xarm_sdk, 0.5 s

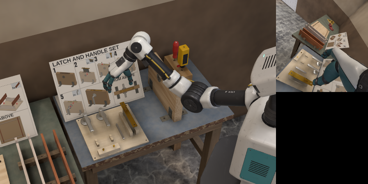R 626 -214 280, 0 0 -100, 64 77 0, 87, tips 15 -5 124, 23 95 126, 6 99 125, -10 40 67, -22 39 60. Base. Camera 5 871 1498, 31 -63 -71, -90 -44 0
arm.set_servo_cartesian([626.3, -214.2, 280.4, -180.0, 0.2, 140.2])
arm.set_gripper_position(767)
arm.move_thumb(15.2, -4.8, 124.3)
arm.move_index(23.1, 94.8, 125.6)
arm.move_middle(5.8, 99.0, 125.3)
arm.move_ring(-9.8, 40.2, 67.1)
arm.move_little(-21.6, 38.8, 60.2)
base.move(0.0, 0.0, 0.0)

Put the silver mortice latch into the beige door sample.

arm.set_servo_cartesian([606.4, -236.6, 176.4, -180.2, -0.3, 139.7])
arm.set_gripper_position(391)
arm.move_thumb(15.1, 19.1, 124.4)
arm.move_index(23.9, 77.9, 125.5)
arm.move_middle(5.8, 75.5, 125.3)
arm.move_ring(-9.8, 40.3, 66.6)
arm.move_little(-21.4, 38.8, 60.1)
base.move(-0.1, -0.1, 0.0)
